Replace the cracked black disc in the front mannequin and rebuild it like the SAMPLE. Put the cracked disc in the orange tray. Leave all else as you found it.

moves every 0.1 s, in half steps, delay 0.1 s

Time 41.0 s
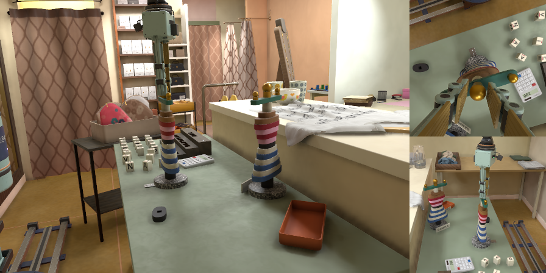C511 R466511530500600500523500597037e386339530

R500500500500580500500
R500500500500582500500
R500500500500582500500
R500502500500580500500
R500502500500580500500
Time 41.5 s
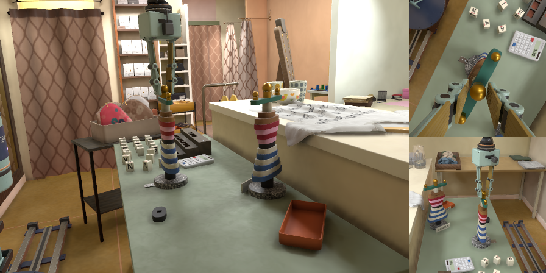C511 R466511530500600500584500554037e386339530

R500500500500582500500
R500500500499582498500
R500500500499580498500
R500500500500580500500
R502500499502582499500
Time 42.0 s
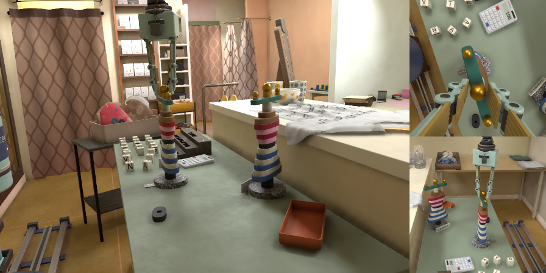C511 R466511530500600499598500481037e386339530

R502502499500578500500
R500500500500550500500
R501500502500518500500
hold
R500500500500500500483
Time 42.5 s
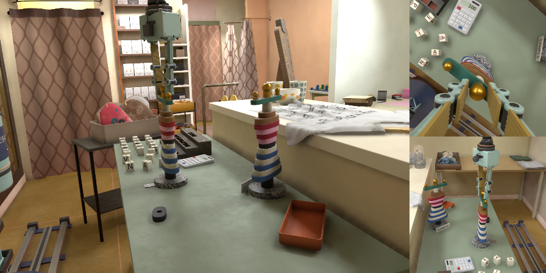C511 R466511530500600500574500433037e387339530

hold
hold
hold
hold
hold
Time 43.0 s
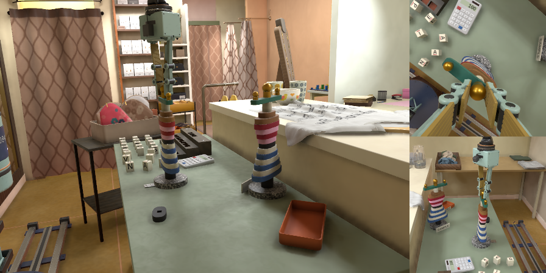C511 R466511530500600500574500433028e387339530

R500500500500496500500
R500500500500468500500
R500500500500436500500
R500500500500422500500
R500498500500420500500
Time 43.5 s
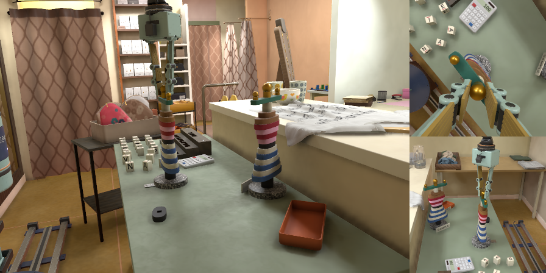C511 R466511530500600500591500460028e386339530

R500498500500418500500
R500498500500418500500
R500498500500418500500
R500498500500418500500
R500498500500420500500
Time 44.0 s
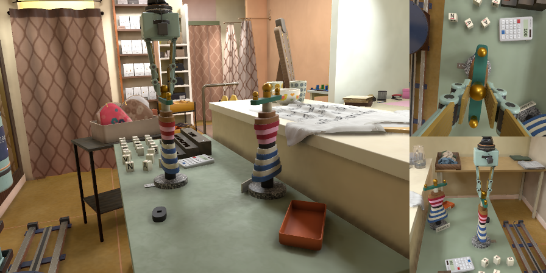C511 R466511530500600500594500535028e386339530

R500498500500420500500
R500498500500418500500
R500498500500418500500
R500496500500418500500
R500496500500418500500
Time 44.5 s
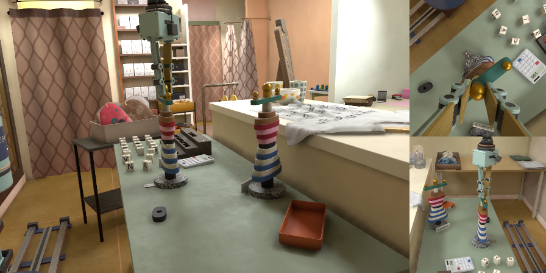C511 R466511530500600500543500590028e386339530

R500496500500420500500
R500496500500418500500
R500496500500418500500
R500496500500420500500
R500496500500420500500
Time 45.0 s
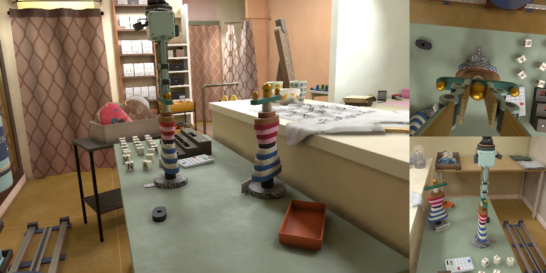C511 R466511530500600500468500595028e386339530

R500496500500418500500
R500496500500418500500
R500494500500418500500
R500494500500418500500
R500494500500418500500
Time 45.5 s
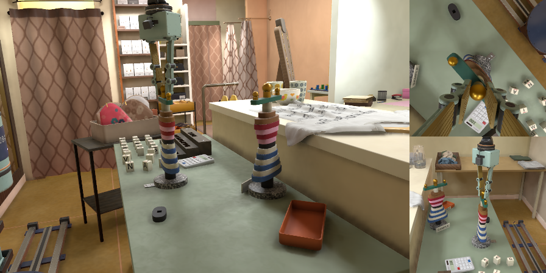C511 R466511530500600500411500546028e386339530

R500494500500418500500
R500494500500418500500
R500494500500418500500
R500494500500418500500
R500494500500420500500
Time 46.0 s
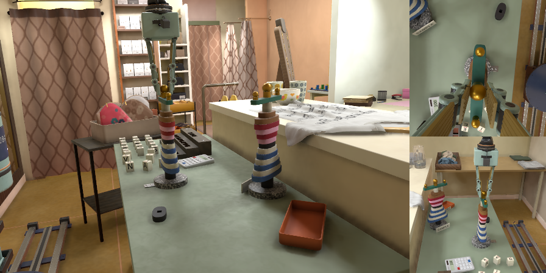C511 R466511530500600500404500471028e386339530

R500494500500420500500
R500494500500418500500
R500492500500418500500
R500492500500418500500
R500492500500426500500
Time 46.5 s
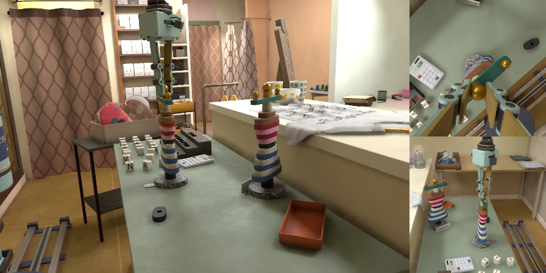C511 R466511530500600500452500412028e386339530

R500492500500456500500
hold
hold
R500500500500500500500
hold
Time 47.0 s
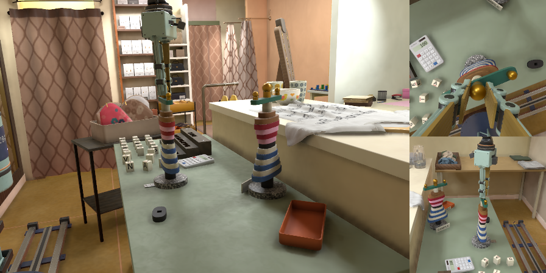C511 R466511530500600500478500403028e386339530

hold
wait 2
R500500500500500500510
R500500500500500500509
hold
hold
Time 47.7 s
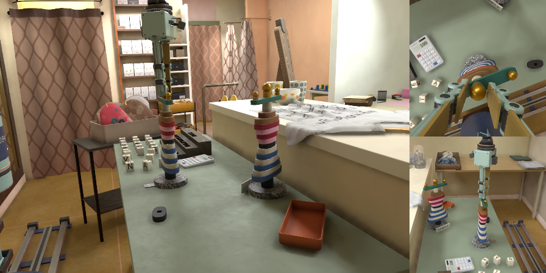C511 R466511530500600500478500403037e386339530

R500498500500516500500
R500496500500546500500
R500496500500568500500
R500498500500576500500
R500498500500580500500
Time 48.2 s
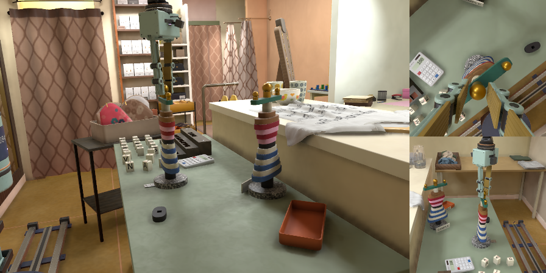C511 R466510530500600500444500417037e386339530

R500500500500580500500
R500500500500580500500
R500502500500582500500
R498500501500582500500
R498500501500580500500
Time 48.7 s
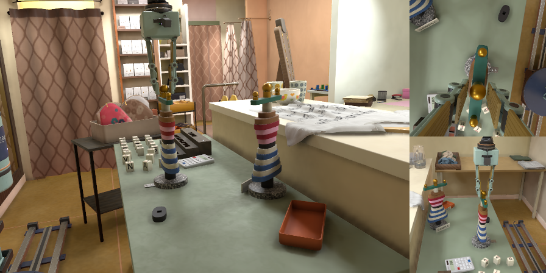C511 R466510530500600500402500479037e386339530

R500500500500582500500
R500500500500582500500
R500500500500580500500
R500500500500580500500
R500502500500582500500
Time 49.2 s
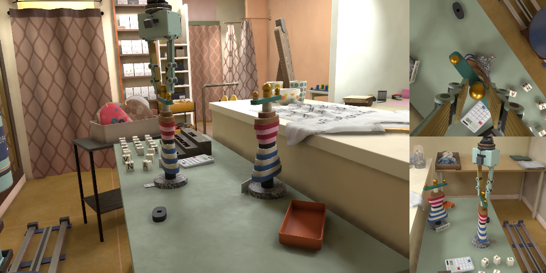C511 R466510530500600500415500553037e386338530

R500502500500582500500
R500500500500580500500
R500500500500582500500
R502500499500582500500
R502500499500582500500
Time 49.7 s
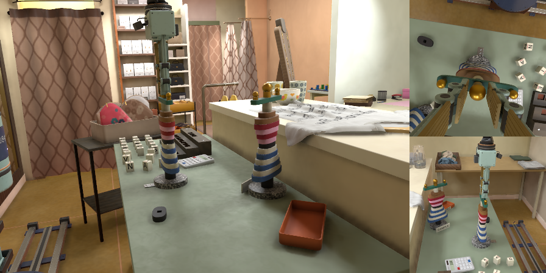C511 R466510530500600500477500597037e386338530

R500500500500580500500
R498500501500580500500
R500502500500582500500
R500500500500582500500
R500500500500582500500
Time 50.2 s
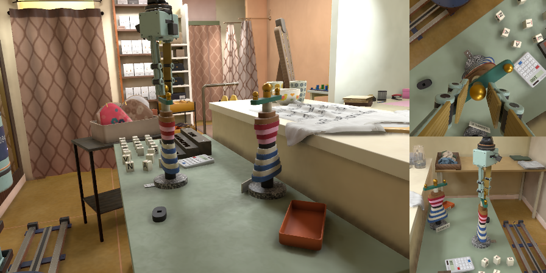C511 R466511530500600500551500586037e386339530

R500500500500580500500
R500500500500580500500
R500500500500582500500
R500500500500582500500
R500502500500580500500
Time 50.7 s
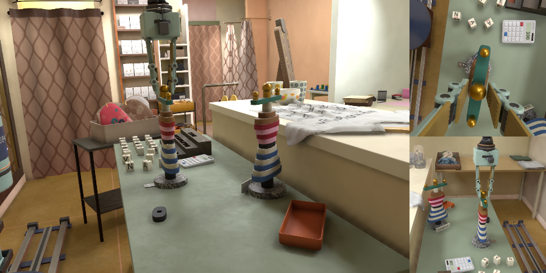C511 R466511530500600500597500526037e386339530

R500502500500580500500
R500500500499582498500
R500500500499582498500
R500500500500580500500
R500500500502566499500
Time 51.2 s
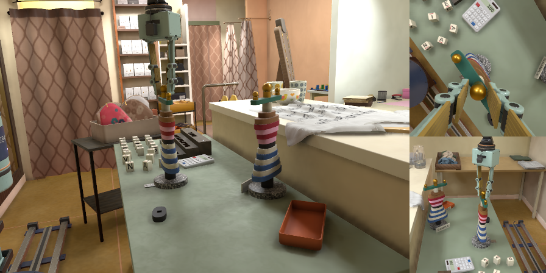C511 R466511530500600499587500452037e386339530

R500500500500534500500
R500500500500508500500
hold
R500500500500498500483
hold
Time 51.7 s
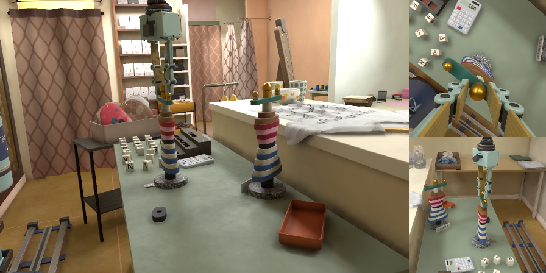C511 R466511530500600500574500433037e386339530

R500500500500500500500
R500500500
hold
hold
R500500500500484500490
R500500500500452500500
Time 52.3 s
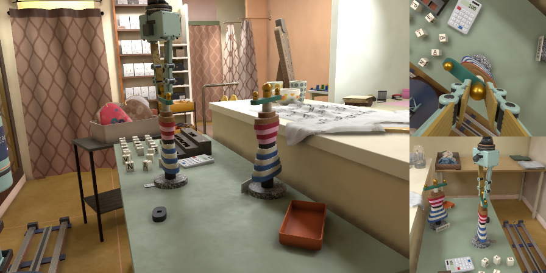C511 R466511530500600500575500434028e386339530

R500500500500428500500
R500500500500420500500
R500500500500418500500
R500498500500418500500
R500498500500418500500
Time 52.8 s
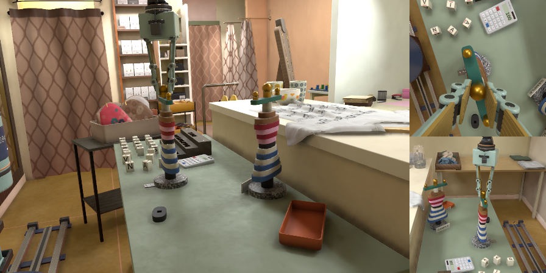C511 R466511530500600500600500497027e386339530

R500498500500418500500
R500498500500418500500
R500498500500418500500
R500498500500420500500
R500498500500420500500
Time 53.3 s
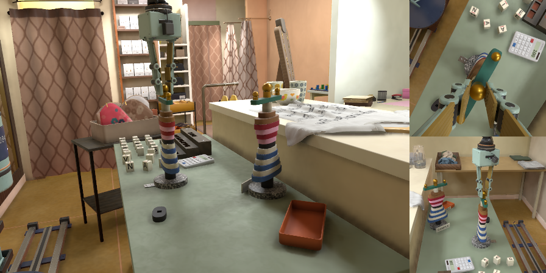C511 R466511530500600500574500568027e386339530

R500498500500418500500
R500498500500418500500
R500498500500418500500
R500496500500420500500
R500496500500420500500
